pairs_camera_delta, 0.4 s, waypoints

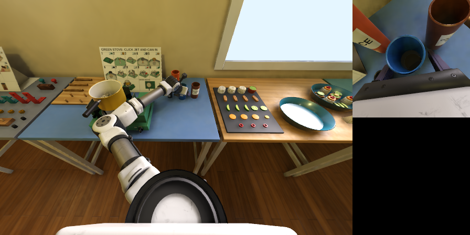R 44 -174 831, 30 1 96, 90 33 -28, 84. Base. Head 0 50. Camera 568, 0 -64 -77

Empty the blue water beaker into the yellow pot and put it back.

position x=+0 y=+0 z=-1 rotation rx=+0.0 ry=-0.1 rz=+0.0 grip=-7 | base forward=+0 left=+0 turn_left=+0.0
